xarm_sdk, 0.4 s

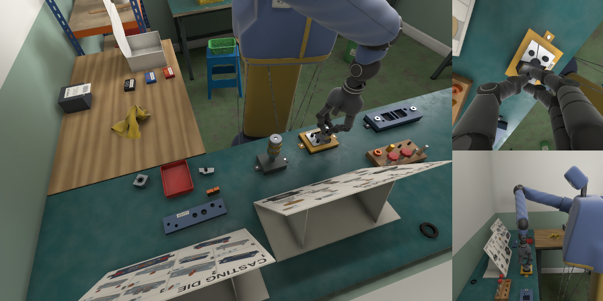R 460 134 78, -4 -4 -100, -70 -71 6, 0, tips 0 -10 176, 15 13 179, -15 1 174. Base. Camera 1044 -218 721, -60 -5 -80, -1 100 -5
arm.set_servo_cartesian([459.7, 134.3, 77.8, 176.7, 0.0, -44.3])
arm.set_gripper_position(0)
arm.move_thumb(0.0, -10.2, 176.3)
arm.move_index(15.2, 13.2, 178.7)
arm.move_middle(-15.2, 1.3, 174.4)
base.move(0.0, 0.0, 0.0)

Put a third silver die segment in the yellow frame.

arm.set_servo_cartesian([460.2, 134.5, 62.7, 176.6, 0.0, -44.4])
arm.move_thumb(0.0, 4.9, 169.3)
arm.move_index(15.2, -10.6, 166.9)
arm.move_middle(-15.2, -4.2, 171.8)
